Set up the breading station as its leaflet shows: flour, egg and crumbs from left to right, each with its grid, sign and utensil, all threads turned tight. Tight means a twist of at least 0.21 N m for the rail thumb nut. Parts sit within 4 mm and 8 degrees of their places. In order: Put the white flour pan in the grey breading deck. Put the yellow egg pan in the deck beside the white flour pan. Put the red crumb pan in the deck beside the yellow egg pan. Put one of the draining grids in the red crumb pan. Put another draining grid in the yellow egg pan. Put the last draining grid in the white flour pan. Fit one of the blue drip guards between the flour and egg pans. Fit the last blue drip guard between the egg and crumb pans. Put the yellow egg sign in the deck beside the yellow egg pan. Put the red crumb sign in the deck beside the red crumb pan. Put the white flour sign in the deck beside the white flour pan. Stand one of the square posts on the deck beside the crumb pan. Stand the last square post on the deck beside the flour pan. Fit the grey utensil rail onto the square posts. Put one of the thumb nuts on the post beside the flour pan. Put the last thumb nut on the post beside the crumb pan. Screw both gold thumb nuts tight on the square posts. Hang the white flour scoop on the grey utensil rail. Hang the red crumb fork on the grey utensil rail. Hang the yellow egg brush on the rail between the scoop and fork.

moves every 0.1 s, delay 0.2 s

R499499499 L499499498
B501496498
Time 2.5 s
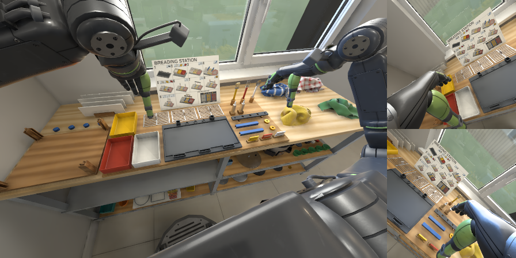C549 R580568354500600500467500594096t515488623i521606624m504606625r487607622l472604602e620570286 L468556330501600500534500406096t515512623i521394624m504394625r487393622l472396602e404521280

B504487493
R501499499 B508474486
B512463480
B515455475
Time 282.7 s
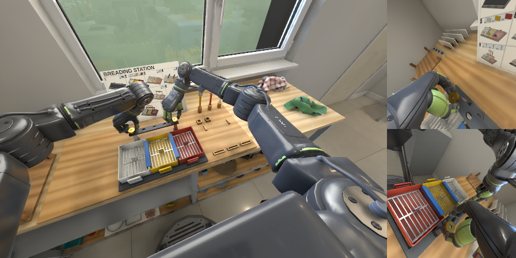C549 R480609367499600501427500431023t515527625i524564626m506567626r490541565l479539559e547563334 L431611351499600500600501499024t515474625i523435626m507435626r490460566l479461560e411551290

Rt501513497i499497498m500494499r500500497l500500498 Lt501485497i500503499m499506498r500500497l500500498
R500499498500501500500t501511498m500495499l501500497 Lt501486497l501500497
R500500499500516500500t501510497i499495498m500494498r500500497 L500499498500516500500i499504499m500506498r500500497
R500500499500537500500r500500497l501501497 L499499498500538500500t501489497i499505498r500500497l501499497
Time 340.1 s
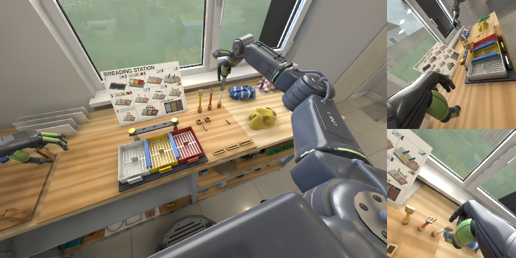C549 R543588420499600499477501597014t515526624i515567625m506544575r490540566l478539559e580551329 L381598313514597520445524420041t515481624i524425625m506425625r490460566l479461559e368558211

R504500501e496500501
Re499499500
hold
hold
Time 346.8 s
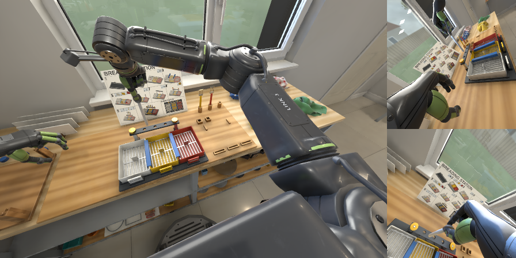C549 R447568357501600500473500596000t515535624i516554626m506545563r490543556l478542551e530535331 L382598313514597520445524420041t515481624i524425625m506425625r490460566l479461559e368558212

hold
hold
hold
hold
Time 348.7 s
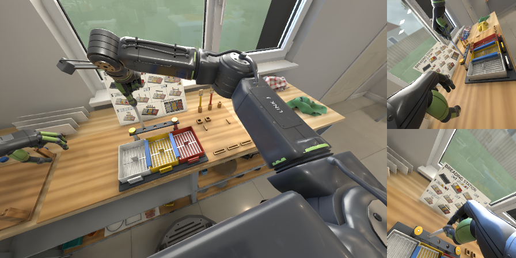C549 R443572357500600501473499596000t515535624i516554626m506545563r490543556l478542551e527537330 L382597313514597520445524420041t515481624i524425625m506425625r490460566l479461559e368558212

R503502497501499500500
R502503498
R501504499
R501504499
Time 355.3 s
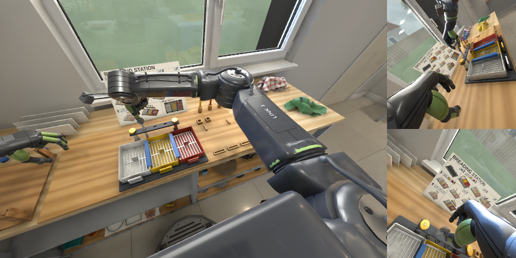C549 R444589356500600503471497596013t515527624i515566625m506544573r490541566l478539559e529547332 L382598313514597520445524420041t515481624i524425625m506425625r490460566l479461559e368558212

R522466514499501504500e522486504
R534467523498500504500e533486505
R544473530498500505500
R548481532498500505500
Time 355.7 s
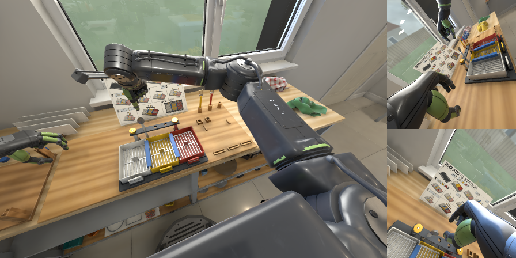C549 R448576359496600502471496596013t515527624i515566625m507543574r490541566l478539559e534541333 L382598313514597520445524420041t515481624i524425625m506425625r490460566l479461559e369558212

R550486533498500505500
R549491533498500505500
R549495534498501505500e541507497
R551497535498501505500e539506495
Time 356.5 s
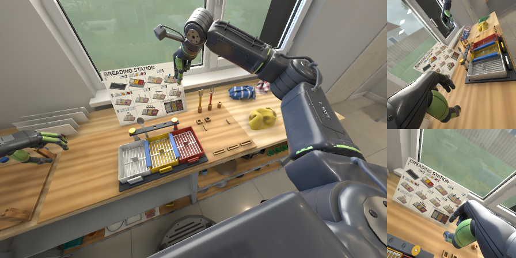C549 R489565387481598496472498596013t515527624i515566625m507543574r490541566l478539559e571544332 L382598313514597520445524420041t515481624i524425625m506425625r490460566l479461559e368558211

R550510534498501505500
R549515533498501505500e514507495
R546522531499500505500
R543528530499500505500
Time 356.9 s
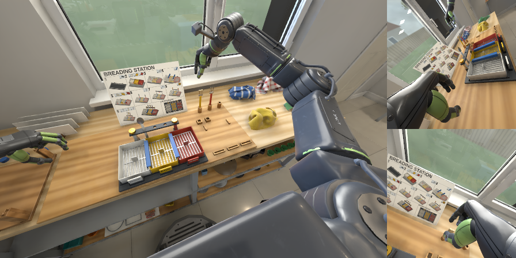C549 R511568401473596494473499596013t515527624i515566625m507543574r490541566l478539559e580548329 L381598313514597520445524420041t515481624i524425625m506425625r490460566l479461559e368558211

R538539526499501504500
R531543520499501504500
R523545513499501504500
R514542508499501504500
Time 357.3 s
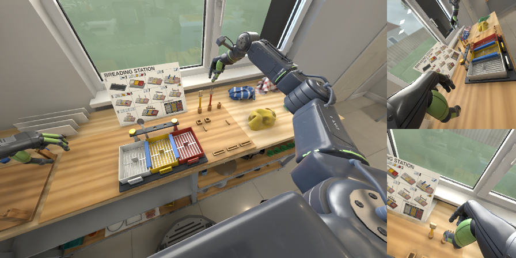C549 R529582414466594491473499596013t515527624i515566625m507543574r490541566l478539559e583555328 L381599313514597520445524420041t515481624i524425625m506425625r490460566l479461559e368558211

R507535503499501503500
R503527500500500502500
R501514499500500501500
hold
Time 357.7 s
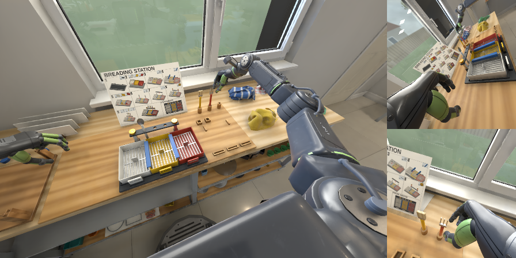C549 R535600418461591490474500597013t515527624i515566625m507543574r490541566l478539559e582564327 L381599313514597520445524420041t515481624i524425625m506425625r490460566l479461559e368558211

hold
hold
hold
hold
R500499499
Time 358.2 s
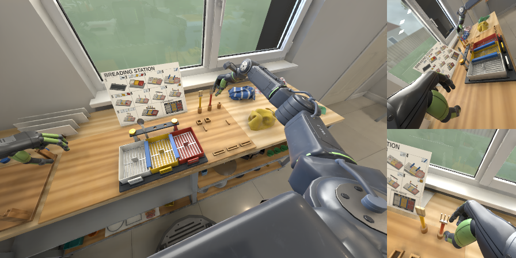C549 R535604418460591489474500597013t515527624i515566625m507543574r490541566l478539559e581566327 L381599313514597520445524420041t515481624i524425625m506425625r490460566l479461559e368558211

hold
hold
R500498499
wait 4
R500500500t500499500i500502500
R499502502500501500500
R496504502
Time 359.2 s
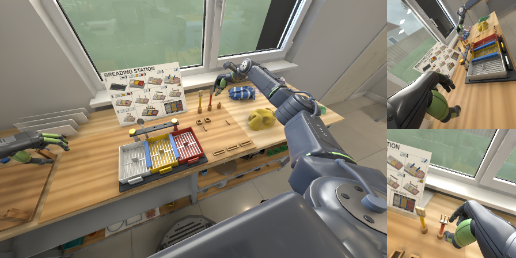C549 R535604418460591489474500597013t515527624i515566625m507543574r490541566l478539559e581566327 L381599313514597520445524420041t515481624i524425625m506425625r490460566l479461559e368558211

R494507500
R493509498
R493510497
R494508497
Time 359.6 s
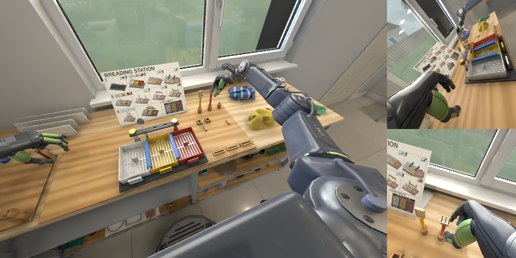C549 R534606419460591490475500597015t515526624i515568625m507544575r490541566l478539559e579566328 L381599313514597520445524420041t515481624i524425625m506425625r490460566l479461559e368558211

R495506497
R497504498
R498502498
hold
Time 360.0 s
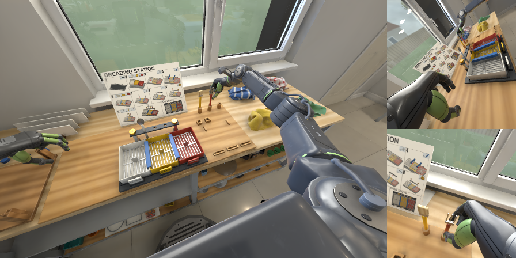C549 R531610419460591490475500597015t515526624i515568625m507544575r490541566l478539559e578568328 L381599313514597520445524420041t515481624i524425625m506425625r490460566l479461559e368558211

hold
hold
Rt500504500i500496500
hold
Rt500504500i500496500
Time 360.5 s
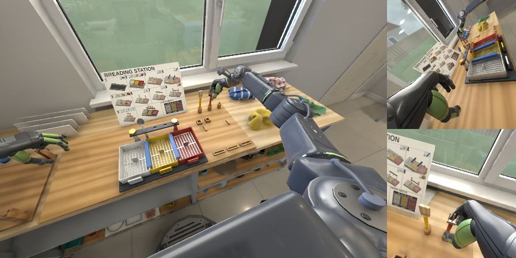C549 R530611418460591490475500597015t515526624i515568625m507544575r490541566l478539559e578569328 L381599313514597520445524420041t515481624i524425625m506425625r490460566l479461559e368558211

Rt500503500i500496500
Rt500503500i500496500
Rt500503500i500496500
Rt499503500i500496500
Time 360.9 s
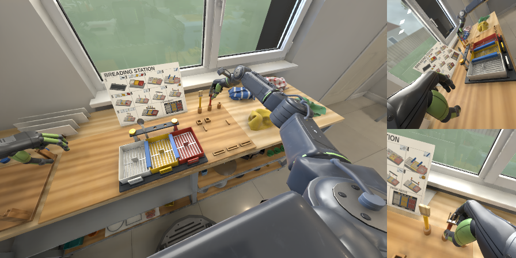C549 R530611418460591490475500597007t515531624i516562625m507544575r490541566l478539559e578569328 L381599313514597520445524420041t515481624i524425625m506425625r490460566l479461559e368558211

Rt500503500i501495500
Rt500504500i501495500
Rt500501499i500498499
Rt501506498i501495498m500500498r500500499l501500499
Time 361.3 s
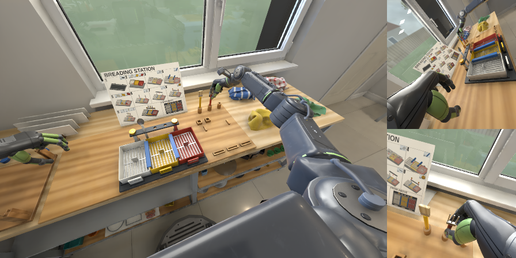C549 R530611418460591490475500597002t515534624i516558626m507544575r490541566l478539559e578569328 L381599313514597520445524420041t515481624i524425625m506425625r490460566l479461559e368558211

Rt501507497i501493497m500500497r500500497l501500497
R501498499m500500497
R501492499t501507498m500500497r500500497l501500497
R501485499m500500497r500500497
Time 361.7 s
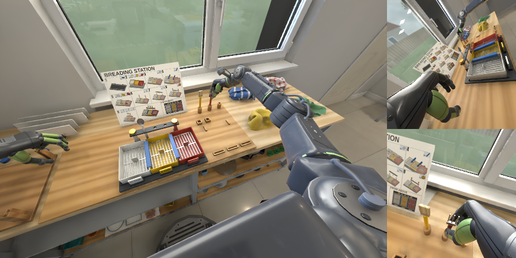C549 R530611418460591490475500597001t515535624i516557625m507544572r490541564l479539557e578569328 L381599313514597520445524420041t515481624i524425625m506425625r490460566l479461559e368558211

R500480499m500500497l500500498
R500477499i501493498m500500497r500500497l500500498
R500468498t501508498m500500497l500501498
R501460495m500500497r500501497l500501498
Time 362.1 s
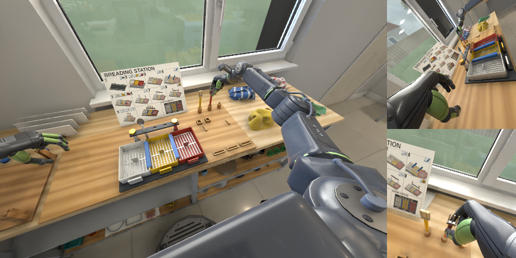C549 R530605418460591490475500597001t515535624i516557625m507544569r490540560l479539554e579567328 L381599313514597520445524420041t515481624i524425625m506425625r490460566l479461559e368558211

R505454481
R507455466m500500497r500501498l500501499e536484484
R507460454
R501468448
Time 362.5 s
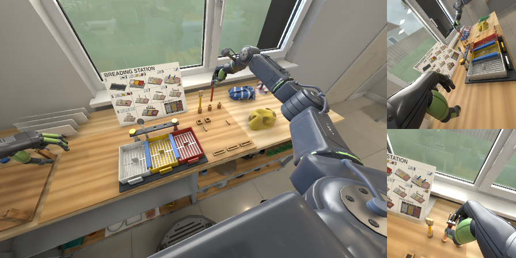C549 R531588413460591490475499597001t515535624i516557625m507544565r490541557l479540552e584561326 L382599313514597520445524420041t515481624i524425625m506425625r490460566l479461559e368558211

R486474450m500501499r500501499l500501499
R469479453
R458485455
R454491456
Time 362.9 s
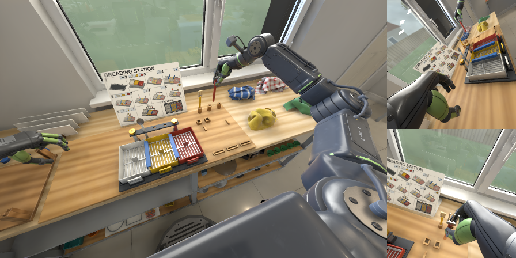C549 R528575393461591491476499597001t515535624i516557625m507545563r490542556l478542551e598556318 L381599313514597520445524420041t515481624i524425625m506425625r490460566l479461559e367558212

R455495457e491496507
R455498457
R453500460
R451503465
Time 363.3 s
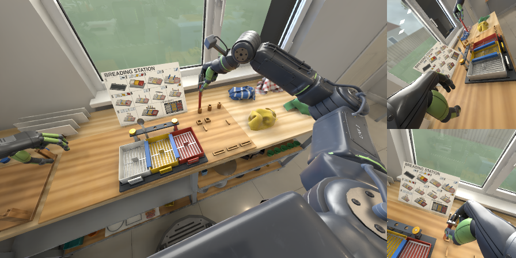C549 R508572375461592491476499597001t515535624i516557625m507545563r490542556l478542551e597555319 L381599313514597520445524420041t515481624i524425625m506425625r490460566l479461559e368558212

R447506479
R443509491e451501522
R447513499e455503517
R457516501e463507511
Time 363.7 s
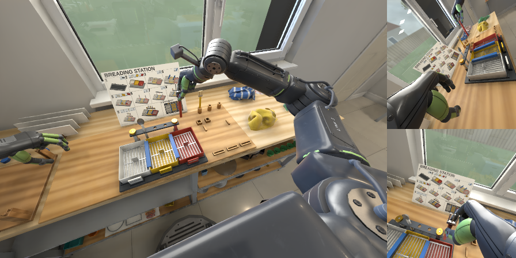C549 R485574364461591491476499597001t515535624i516557625m507545563r490542556l478542551e584555327 L381599313514597520445524420041t515481624i524425625m506425625r490460566l479461559e368558212

R472518501e474508506
R486521500
R496512499
hold
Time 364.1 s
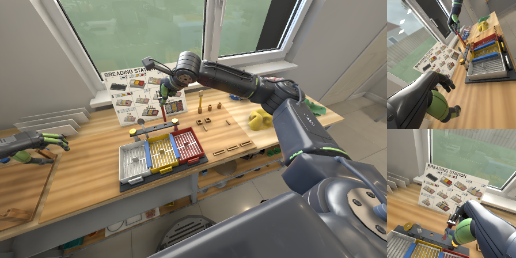C549 R469582364461592491476500597001t515535624i516557625m507545563r490542556l478542551e568557333 L382599313514597520445524420041t515481624i524425625m506425625r490460566l479461559e368558211

hold
hold
R501499500
hold
hold
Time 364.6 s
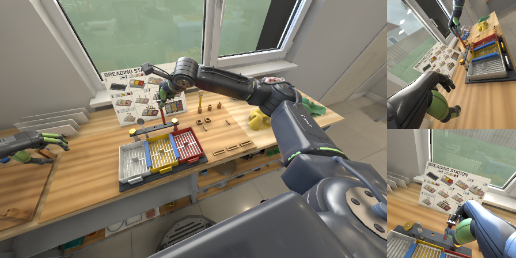C549 R467584364460591491476499597001t515535624i516557625m507545563r490542556l478542551e567559333 L382599313514597520445524420041t515481624i524425625m506425625r490460566l479461559e368558211

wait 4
R502500499
R502502499
R502504499501501500500
R502505499
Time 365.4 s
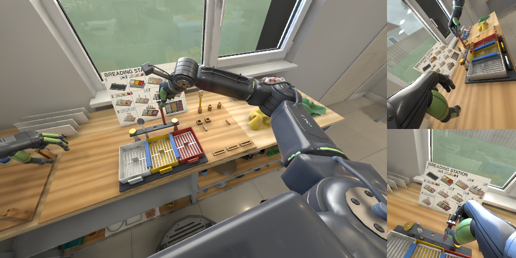C549 R468584364460591491476499597001t515535624i516557625m507545563r490542556l478542551e567559333 L382599313514597520445524420041t515481624i524425625m506425625r490460566l479461559e368558211

R502505499
R502505500
R501504500
R501504499
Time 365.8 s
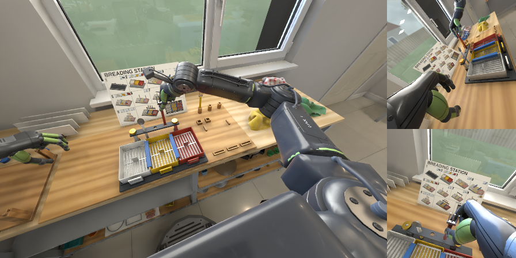C549 R468587364461592492477498597001t515535624i516557625m507545563r490542556l478542551e567561333 L382599313514597520445524420041t515481624i524425625m506425625r490460566l479461559e368558211

R501504499
R501504499
R501504499500500501500t500507498i501492497r499501500
R501505499
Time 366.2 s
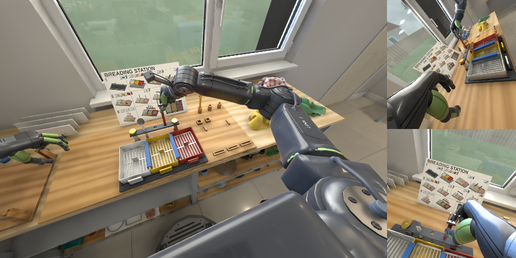C549 R468589364461592492477498597001t515535624i516557625m507545563r490542556l478542551e568562333 L382599313514597520445524420041t515481624i524425625m506425625r490460566l479461559e368558211

R502505500
R502504500
R501504499
R501504499
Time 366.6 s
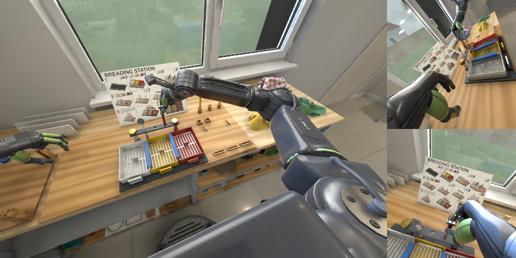C549 R468591364460591492477498597001t515535624i516557625m507545563r490543556l478542551e568563332 L382599313514597520445524420041t515481624i524425625m506425625r490460566l479461559e368558211

R501504499
R502504499
R502505499
R501505499
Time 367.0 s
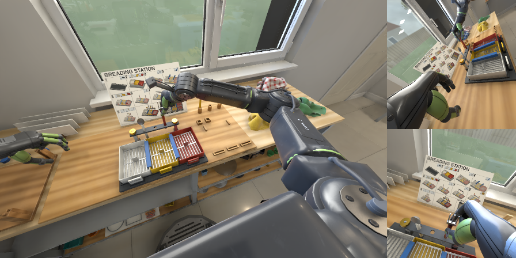C549 R468594364460591492477498597001t515535624i516557625m507545563r490543556l478542551e568565332 L382599313514597520445524420041t515481624i524425625m506425625r490460566l479461559e368558211

R501504500
R501504500
R501504499
R501504499
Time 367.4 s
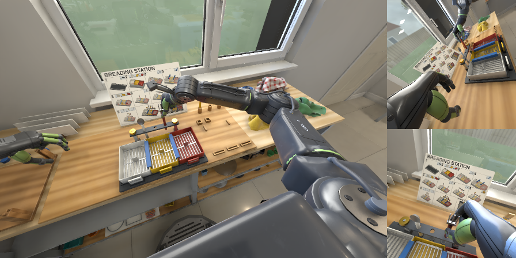C549 R468596364460591492477498597001t515535624i516557625m507545563r490543556l478542551e568566332 L382599313514597520445524420041t515481624i524425625m506425625r490460566l479461559e368558211

R501504499
R502505499
R501504499
R501504500
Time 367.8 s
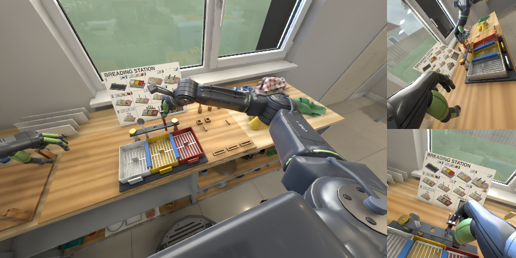C549 R468599364460591492477498597001t515535624i516557625m507545563r490543556l478542551e568567331 L382599313514597520445524420041t515481624i524425625m506425625r490460566l479461559e368558211

R501504500
R502504499
R502504499e500499500
R501504499
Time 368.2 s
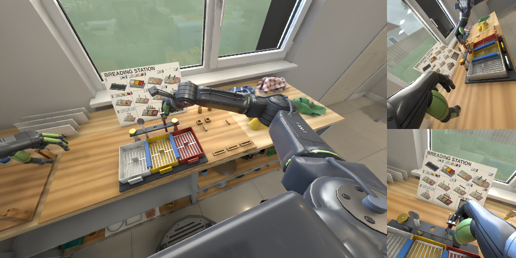C549 R468601364460591492477498597001t515535624i516557625m507545563r490543556l478542551e569568331 L382599313514597520445524420041t515481624i524425625m506425625r490460566l479461559e368558211

R501504500
R501505499
R502505499
R501503499
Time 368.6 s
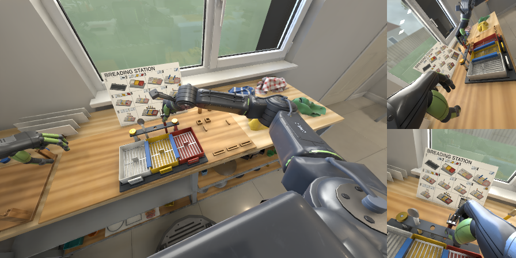C549 R468603364460591492477498597001t515535624i516557625m507545563r490543556l478542551e569569331 L382599313514597520445524420041t515481624i524425625m506425625r490460566l479461559e368558211

hold
R501499499
hold
hold
hold
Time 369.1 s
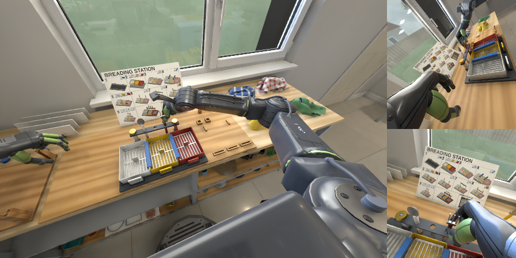C549 R468605364460591492477498597001t515535624i516557625m507545563r490543556l478542551e569570331 L382599313514597520445524420041t515481624i524425625m506425625r490460566l479461559e368558211

hold
R502499500
hold
R502499500
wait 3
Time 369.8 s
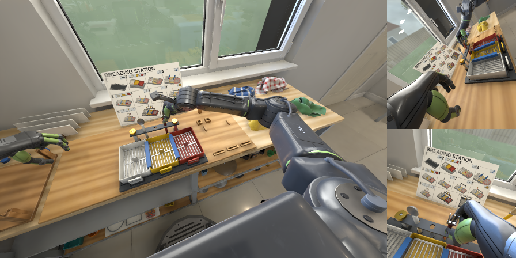C549 R468605364460591492477498597001t515535624i516557625m507545563r490543556l478542551e569570331 L382599313514597520445524420041t515481624i524425625m506425625r490460566l479461559e368558211

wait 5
R501499499500499500500
R501499500499499499500
R501498500499499499500t502507498
R500498499499499499500
R500501500499499500500
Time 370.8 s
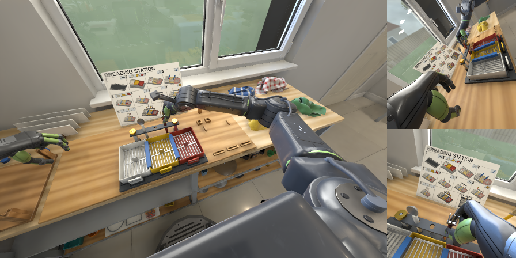C549 R468605364461592491476499597001t515535624i516557625m507545563r490543556l478542551e569570331 L382599313514597520445524420041t515481624i524425625m506425625r490460566l479461559e368558211

R501503500
R502505499
R502505499
R501504499
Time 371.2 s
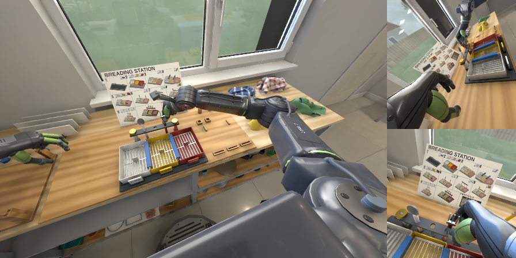C549 R468606364461592489475500597001t516535624i516557625m507545563r490543556l478542551e568570331 L382599313514597520445524420041t515481624i524425625m506425625r490460566l479461559e368558211

R501504500
R501503499
hold
R502499499
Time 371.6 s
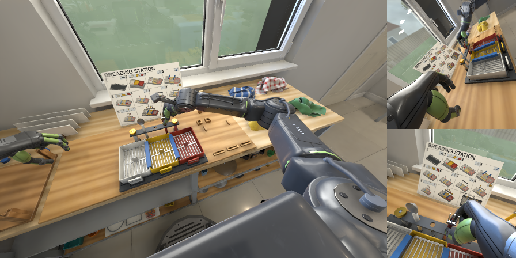C549 R468608365461592490474500597001t516535624i516557625m507545563r490543556l478542551e568571331 L382599313514597520445524420041t515481624i524425625m506425625r490460566l479461559e368558211

hold
R501499500
Rt499508498i501493498
hold
hold
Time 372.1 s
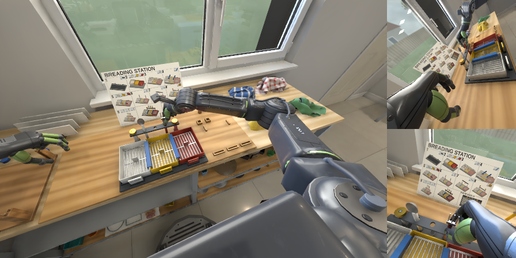C549 R468608364461592489475500597001t516535624i516557625m507545563r490543556l478542551e569571331 L382599313514597520445524420041t515481624i524425625m506425625r490460566l479461559e368558212

Rt500504499i501496499
Rt501500500i500499500
Rt501498500i500502500
Rt500496500i499503500
Rt500492500i499509500m500500502r500499502l500499501
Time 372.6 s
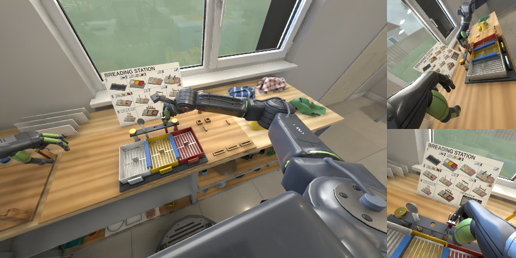C549 R468608364461592489475500597002t516535624i516558626m507545563r490543556l478542551e568571331 L382599313514597520445524420041t515481624i524425625m506425625r490460566l479461559e368558212

Rt499493500m500498504r500498503l500498504
Rm500497505r501497504l501497504
Ri500502500m499500505r500499506l501499505
Rm499500504
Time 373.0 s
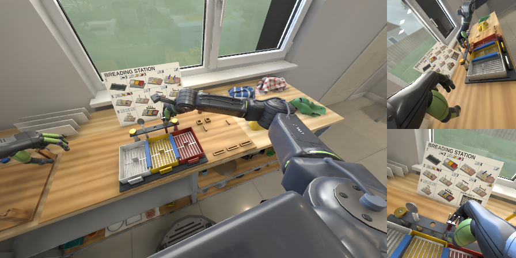C549 R468608364461592489475500597013t515527624i515565626m507544565r490542558l478541552e568571330 L382599313514597520445524420041t515481624i524425625m506425625r490460566l479461559e368558211

Rm500500503r500500504l500500503
Rm500500502r500500502
Rm500500502r500500502l500500502
Rm500500502l501500501
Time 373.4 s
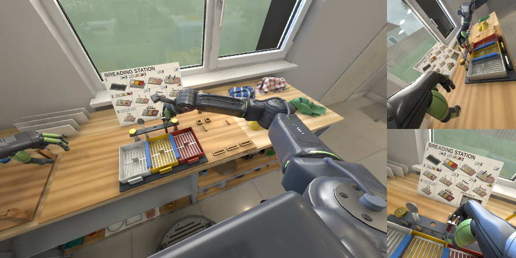C549 R468608364461592489475500597015t515526624i515568626m506543571r490540564l478539558e568571331 L382599313514597520445524420041t515481624i524425625m506425625r490460566l479461559e368558211

Rm500500502l501500501
R503496500m500501502
R507491501
R511486502
R514482503
R514478505500500499500
